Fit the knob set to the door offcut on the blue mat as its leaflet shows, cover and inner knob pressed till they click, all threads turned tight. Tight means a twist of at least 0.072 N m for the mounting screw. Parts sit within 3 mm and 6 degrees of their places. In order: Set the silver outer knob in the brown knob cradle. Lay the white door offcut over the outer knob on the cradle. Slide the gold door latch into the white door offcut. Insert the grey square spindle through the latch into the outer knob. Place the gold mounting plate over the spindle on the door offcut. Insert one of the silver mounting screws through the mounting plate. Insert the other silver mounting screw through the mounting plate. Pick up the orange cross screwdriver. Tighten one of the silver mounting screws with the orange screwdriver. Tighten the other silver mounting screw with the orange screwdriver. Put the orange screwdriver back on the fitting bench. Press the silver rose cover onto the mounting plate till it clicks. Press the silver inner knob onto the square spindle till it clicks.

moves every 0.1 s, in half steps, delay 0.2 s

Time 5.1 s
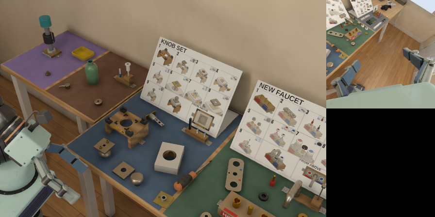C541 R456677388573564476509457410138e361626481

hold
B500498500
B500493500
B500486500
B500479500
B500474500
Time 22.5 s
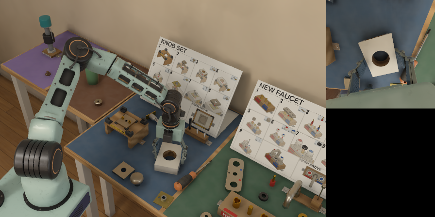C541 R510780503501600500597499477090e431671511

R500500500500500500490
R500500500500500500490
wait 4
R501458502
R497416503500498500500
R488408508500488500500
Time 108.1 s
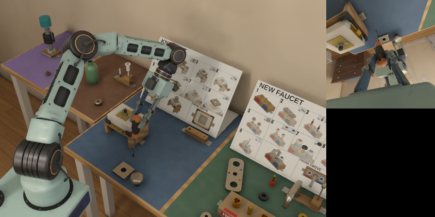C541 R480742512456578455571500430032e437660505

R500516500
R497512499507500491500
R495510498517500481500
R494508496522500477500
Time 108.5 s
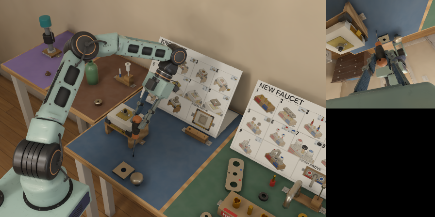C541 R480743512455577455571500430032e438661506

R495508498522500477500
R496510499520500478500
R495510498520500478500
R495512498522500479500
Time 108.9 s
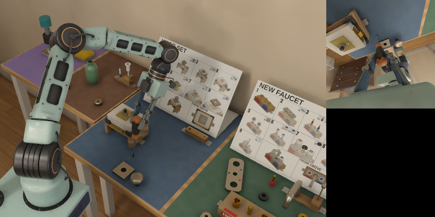C541 R480742511467588466571500430032e428650501

R495512498522500479500
R495512498522500477500
R495512498520500478500
R495512498514500486500
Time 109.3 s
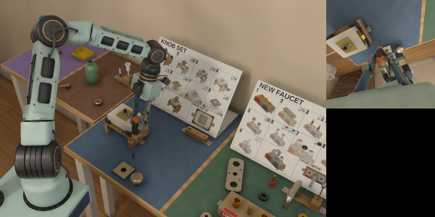C541 R479742511482596481571500430032e418640492

hold
hold
hold
R500478500
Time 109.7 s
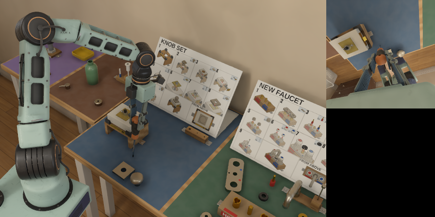C541 R479742510491599491571500430031e413634486

R499454503
R498438501
R497436503
R497432510500498500500
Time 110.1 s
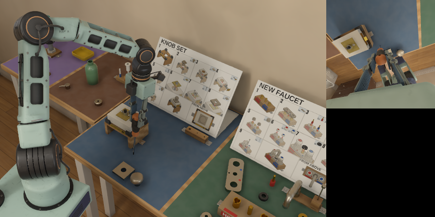C541 R479737511492599491571500430031e412632483

R495428523502492499500e483492487
R488424549507476495500e471500497
R481426577510462492500e463508504
R477444585512458492500e473508507
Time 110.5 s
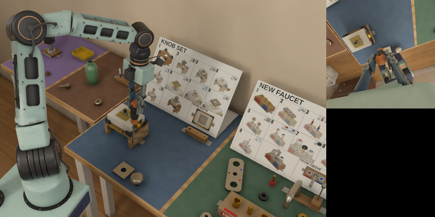C541 R478721513493599492573500432031e409628477

R479468578510462492500
R488486549507478495500
R498496518504492499500
hold
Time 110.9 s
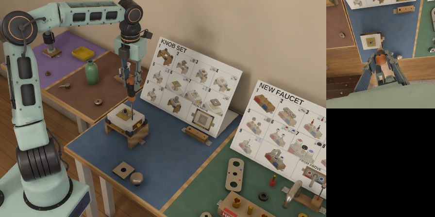C541 R473709530500600498590499456031e403629478

hold
hold
hold
hold
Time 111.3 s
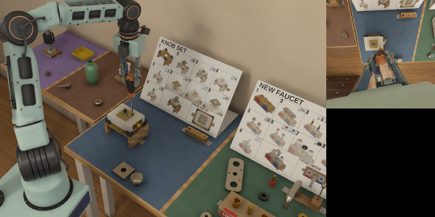C541 R473708532501600500591499459031e403629478

R497500503500468500500
R494500506501436502500e507494491
R494500506501424502500e505496496
R494500506501424502500e500500500
R494500506503424501500e500500500
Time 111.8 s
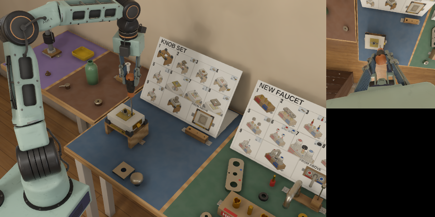C541 R472708532500600500598500482031e404628477

R494500506503424501500e502498495
R494500506500426500500e502500499
R494500506500426500500e503500501
R494500506501424502500e499502504
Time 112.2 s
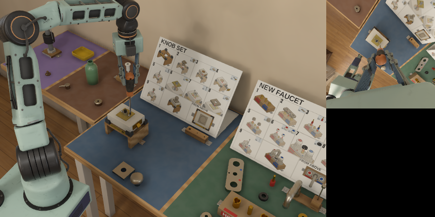C541 R471709534500600501592500539031e405628477

R496500506501424502500e501500502
R494502506500426500500e499502503
R494502506502424499500e501498497
R494500506503424501500e500500500
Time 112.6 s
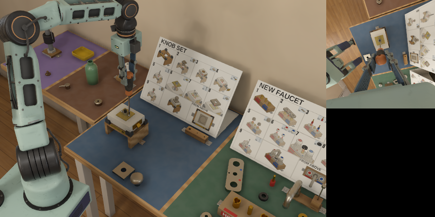C541 R469709535499600500556500583031e405628477

R496500506501424502500e502500499
R494502506500424500500
R494502506500430500500
R497500503500456500500
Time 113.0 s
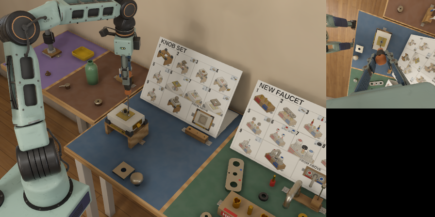C541 R468709537500600500501500600031e405628477

hold
hold
hold
hold
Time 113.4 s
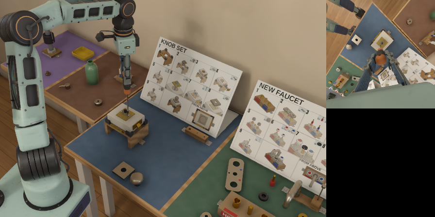C541 R467709538500600500468500595031e407627475

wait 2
R502500499
R504504501
R504506501
R502508499
R499508498
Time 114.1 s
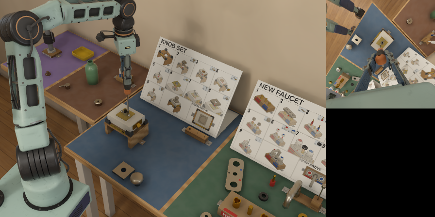C541 R468710538500600500468500595031e407627475

R500508500
R500508500
R500510500
R500500500
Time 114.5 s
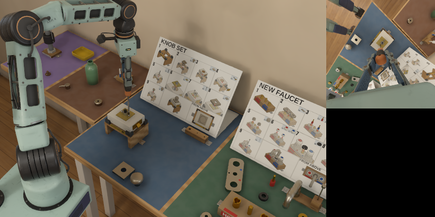C541 R468712538500600500468500595031e407627476

hold
hold
hold
hold
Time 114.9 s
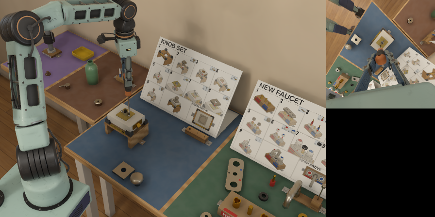C541 R468712538500600500468500595031e407628476

hold
R498502501
R498502501500508500500
R501504502500546500500
R503504501500586500500
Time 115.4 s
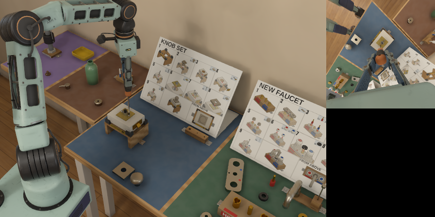C541 R468712538500600500469500595031e407627476

R504504501500606500500e474522528
R504504499500610500500
R502504499499612498500
R503504501497610499500
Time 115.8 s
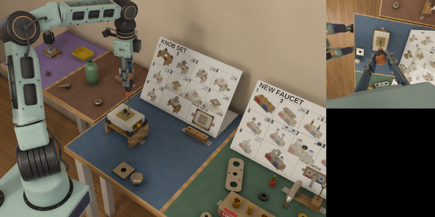C541 R469712537499600500532500595031e404630480

R503502501497610499500e472534535
R501502497499606498500
R501502497499580498500
R502502499499552498500
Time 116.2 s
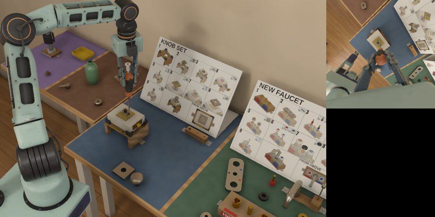C541 R469712537499600500592501540031e399636486

R500502500499540498500
R500502500499536498500
R500500500500494500500
hold
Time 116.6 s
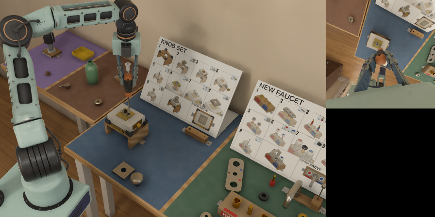C541 R469712537500600500600500500031e396640490

hold
hold
hold
R499500498500542500500
R502502499498578501500
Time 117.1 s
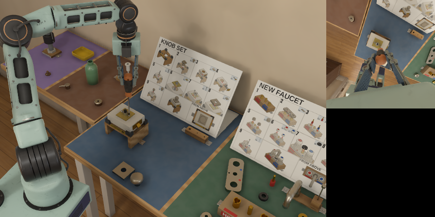C541 R469712537500600500600500506031e396640489

R502502499498556501500
hold
hold
hold
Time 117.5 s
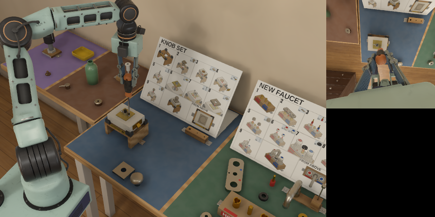C541 R469712537499600500595501470031e395643492

R497504499499526498500e489516512
R497504497499546498500
R498504501497534499500
R501504502498512501500
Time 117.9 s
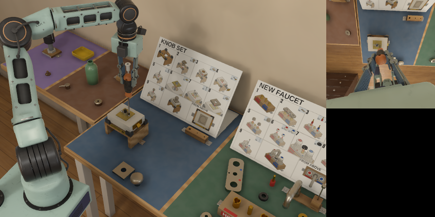C541 R469712536499600501592501462031e394644493

hold
hold
R500504500500488500500
R500504500500480500500
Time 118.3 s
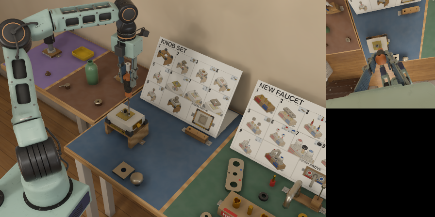C541 R469712536499600500585501448031e393646494

R500504500500486500500
hold
hold
R500504500500492500500
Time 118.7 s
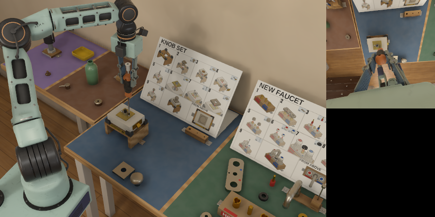C541 R469712536499600501590501456031e393645493

R500504500500488500500
R501504504498490501500
hold
hold
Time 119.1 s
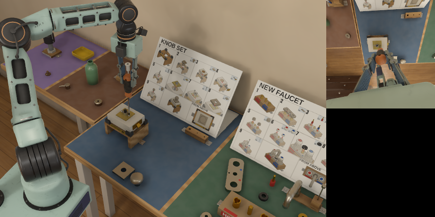C541 R469712536499600501591501459031e393644493

hold
R501504496500548500500
R498504494499596498500
R497504497497612499500e480546533
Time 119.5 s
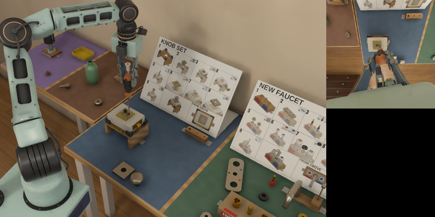C541 R469712537499600500592501461031e394644493

R497504499496612499500
R497504499496614499500
R496504499496614499500
R496504499496612499500
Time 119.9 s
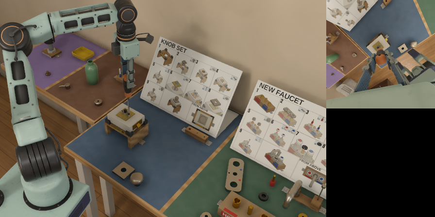C541 R469712536499600501539501408031e391652499

R497504499496612501500e496524512
R495504498498614501500e497508503
R496504501496614501500e496506501
R494504502496614501500e500500500
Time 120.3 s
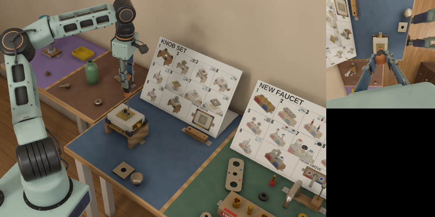C541 R468712536500600501455500411031e389659503

R494504502496614501500e499506504
R497504503496614501500e503500501
R499504503497614503500e505500502
R498504501499614503500e505502502
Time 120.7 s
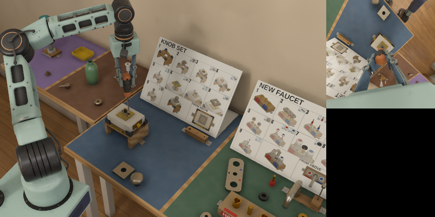C541 R467712536501600501403501476031e388660503

R499504503499614503500
R500504506497612503500
R502504506497606503500
R501504504499564503500
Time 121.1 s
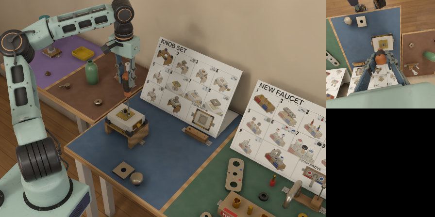C541 R467712536500600501419500558031e388661504

R496504501500522500500
R494504502
hold
R500502500501500504500
